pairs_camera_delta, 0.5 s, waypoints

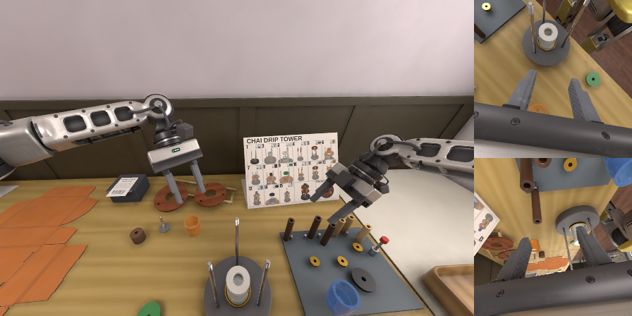R 240 139 439, -57 76 33, 24 53 -81, 65. L -113 85 384, 34 94 6, -80 33 -50, 47. Base. Camera 551, 0 -84 -54

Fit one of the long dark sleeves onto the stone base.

R: position x=+45 y=+26 z=+20 rotation rx=-1.2 ry=+8.4 rz=+19.4 grip=-35 | L: position x=-43 y=+44 z=+84 rotation rx=-9.5 ry=-6.4 rz=-15.1 grip=-14 | base forward=-1 left=+0 turn_left=+0.0
